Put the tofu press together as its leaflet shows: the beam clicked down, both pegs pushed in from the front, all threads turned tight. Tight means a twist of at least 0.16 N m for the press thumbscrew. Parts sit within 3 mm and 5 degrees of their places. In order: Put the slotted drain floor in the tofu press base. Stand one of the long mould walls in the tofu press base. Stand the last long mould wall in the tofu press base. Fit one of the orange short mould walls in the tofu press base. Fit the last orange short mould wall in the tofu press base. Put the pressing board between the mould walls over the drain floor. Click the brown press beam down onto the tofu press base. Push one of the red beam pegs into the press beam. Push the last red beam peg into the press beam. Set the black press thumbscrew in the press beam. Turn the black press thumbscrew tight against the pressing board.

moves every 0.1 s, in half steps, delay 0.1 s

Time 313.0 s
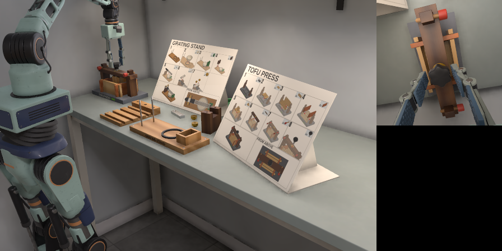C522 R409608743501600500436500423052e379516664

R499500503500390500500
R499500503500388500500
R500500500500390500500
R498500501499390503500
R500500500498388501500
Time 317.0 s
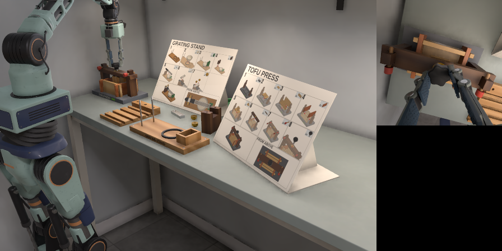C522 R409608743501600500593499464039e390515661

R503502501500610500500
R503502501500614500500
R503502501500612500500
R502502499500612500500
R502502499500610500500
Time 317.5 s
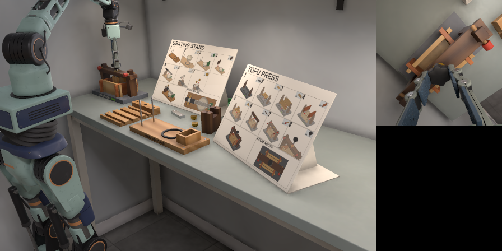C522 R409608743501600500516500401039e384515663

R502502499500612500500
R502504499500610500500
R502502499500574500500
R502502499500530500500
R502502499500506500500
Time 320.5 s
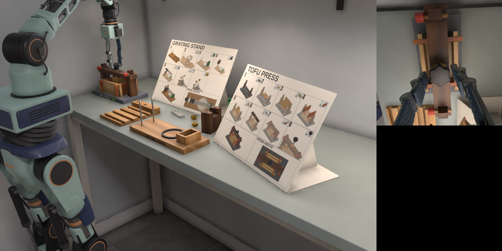C522 R409608743501600500549499587052e397516659

R501500497500394500500
R502500499500426500500
hold
hold
R498500501500500500477
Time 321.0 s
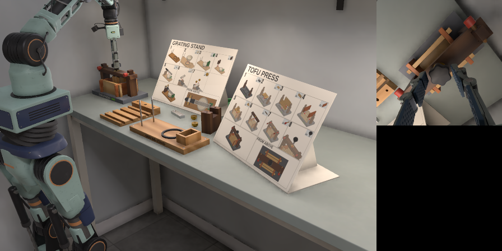C522 R409608743501600500475500597052e401518658

R500500500
hold
hold
hold
hold
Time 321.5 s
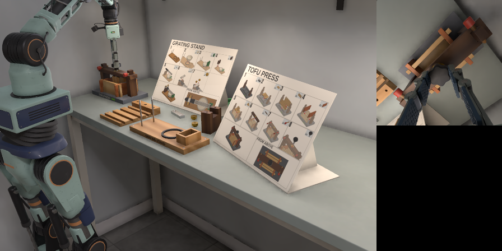C522 R409608743501600500475500597039e401518658

R501500497500504500500
R499500498498538501500
R499502498498582501500
R499502498500606500500
R500502500498610501500
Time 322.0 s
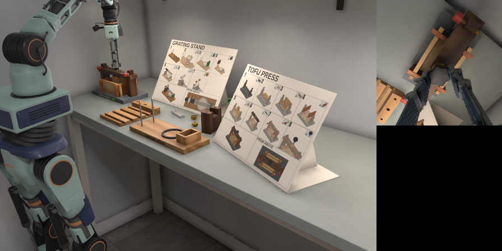C522 R409608743501600500505500600039e399517659

R500502500498612501500
R500502500500612500500
R500502500500610500500
R500502500500612500500
R500502500500614500500
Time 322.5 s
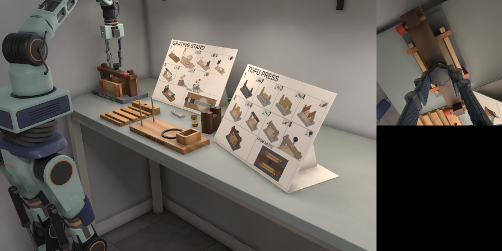C522 R409609743501600500588499547039e394516660

R501502502500612500500
R501502502500610500500
R501502502500612500500
R503502501500612500500
R503502501500610500500
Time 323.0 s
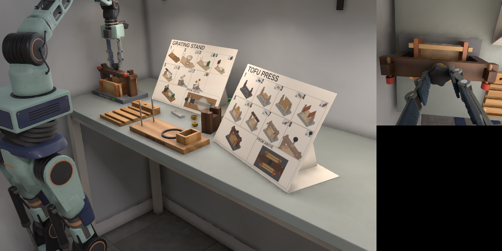C522 R409609743501600500584499446039e388516662

R502502499500612500500
R502502499500614500500
R502502499500612500500
R502504499500610500500
R502504499499612498500
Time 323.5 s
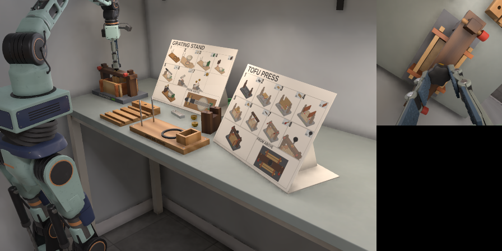C522 R409609743500600500496500400039e383516663

R502504499499608498500
R502502499500574500500
R502502499499532498500
hold
hold
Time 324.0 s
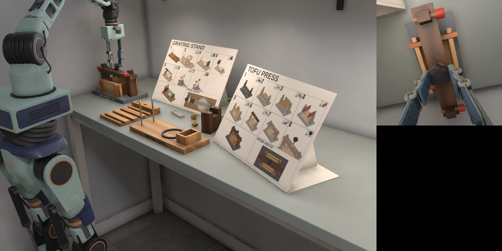C522 R409609743500600500428500430039e378516664

R502502499500500500513
hold
hold
hold
R498500501499496498500
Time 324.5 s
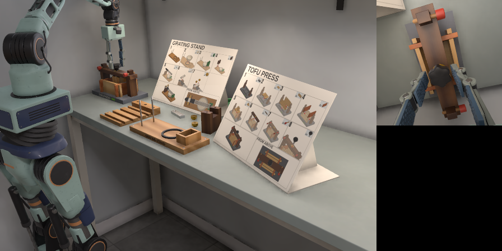C522 R410609743500600500428500430052e379516664

R501500502499462498500
R501500502500418500500
R501500502501394502500
R500498500500390500500
R499498503500388500500
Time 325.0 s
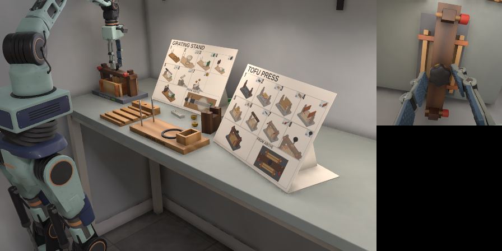C522 R409609743501600500471500404052e381516664

R498500501500390500500
R500502500498390501500
R498500501498390501500
R498500501500388500500
R498500501501390502500
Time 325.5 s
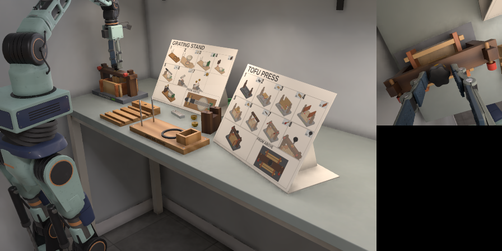C522 R409609743501600500569499427052e387516662

R500500500501388502500
R499500498500388500500
R497500499500388500500
R497498499500388500500
R499502498500388500500
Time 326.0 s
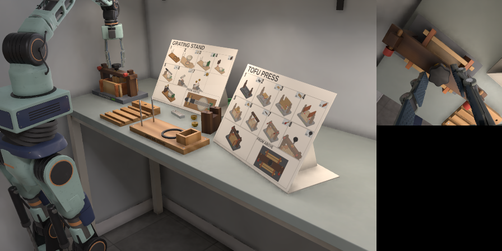C522 R409609743501600500598499522052e392516661

R499500498500388500500
R499500498500390500500
R500500500500388500500
R502500499500390500500
R501500497500392500500
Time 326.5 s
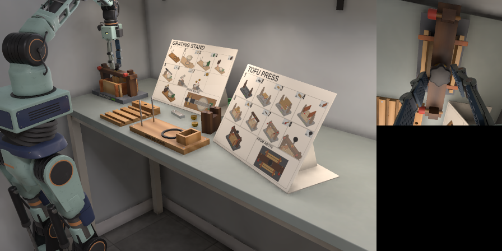C522 R409609743501600500529500596052e398517659

R501500497500426500500
hold
hold
R500500500500500500477
hold
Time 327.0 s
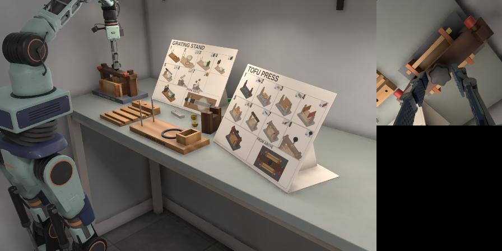C522 R409609743501600500476500597052e401518658

hold
hold
hold
hold
R499500498500504500500
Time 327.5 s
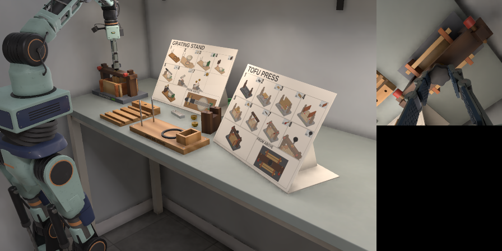C522 R409609743501600500475500597039e401518658

R499500498498538501500
R499502498498582501500
R499502498500606500500
R500502500498612501500
R500502500498614501500
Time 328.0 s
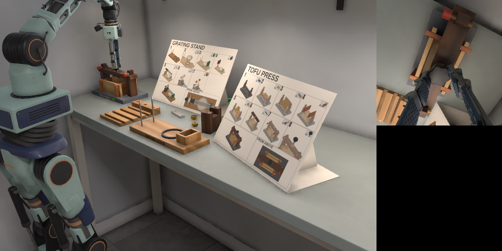C522 R409609743501600500524499597039e398517659

R500502500500612500500
R500502500500612500500
R500502500500610500500
R501502502500612500500
R501502502500614500500
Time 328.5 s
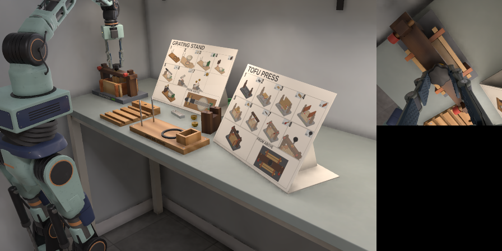C522 R409609743501600500596499527039e392516661

R501502502500612500500
R501502502500612500500
R503502501500612500500
R503502501500610500500
R503502501500612500500
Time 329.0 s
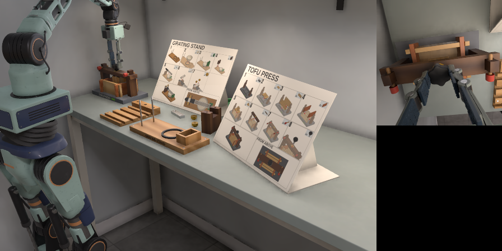C522 R409609743501600500571499430039e387516662

R503502501500612500500
R503502501500614500500
R502504499500614500500
R502504499500612500500
R504504498499608498500
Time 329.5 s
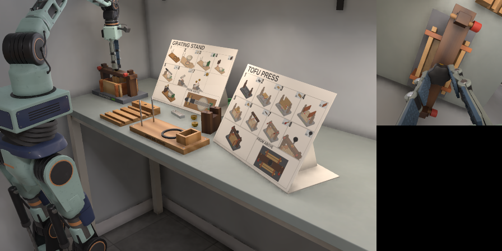C522 R409609743500600500475500403039e381516664

R504502498499572498500
R504502498500530500500
hold
hold
hold
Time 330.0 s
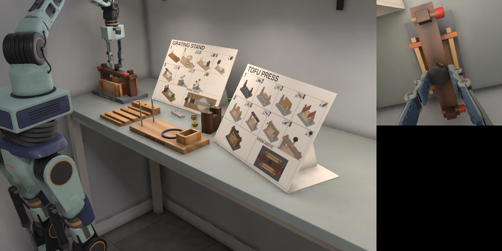C522 R409609743500600500428500430039e378517665

R504502498499500498513
hold
hold
hold
R498500501500474500500
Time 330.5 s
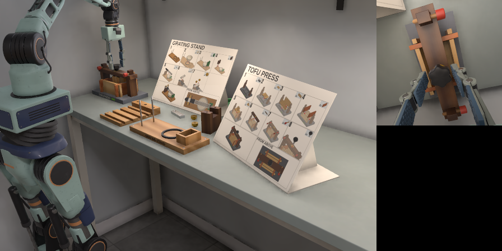C522 R410610743501600500428501431052e378517665

R499500503501430502500
R501500502501400502500
R501500502500390500500
R498500501500390500500
R498498501500390500500
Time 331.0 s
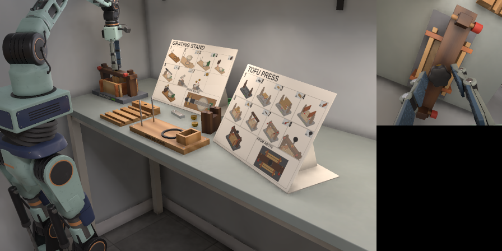C522 R409610743501600500496500400052e382516664

R500498500500390500500
R499500503500390500500
R496502502500388500500
R498502501500390500500
R500500500500390500500
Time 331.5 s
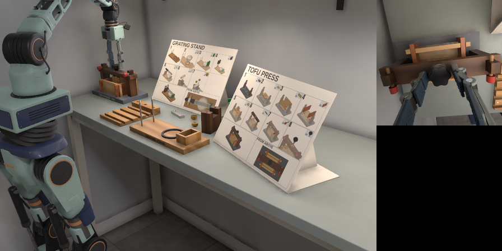C522 R409610743501600500585499447052e387516662

R499500498498390501500
R499500498498390501500
R497500499500388500500
R499498498501390502500
R499498498501388502500
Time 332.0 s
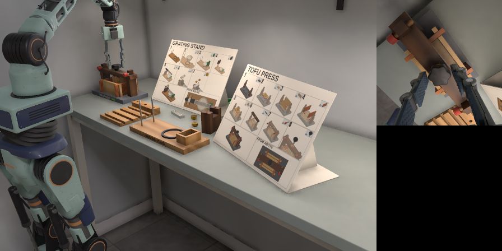C522 R408610743501600500589499546052e393516661

R499500498500390500500
R499500498500388500500e527506492
R499500498500388500500
R502502499500388500500
R500502500500412500500
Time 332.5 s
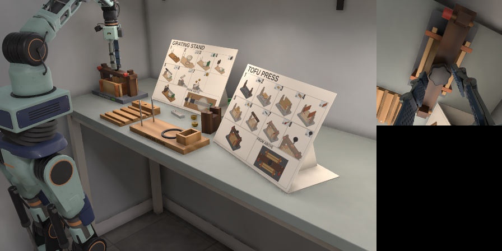C522 R409610743501600500504500600052e399517659

R500500500500458500500
hold
hold
R500500500500502500477
hold
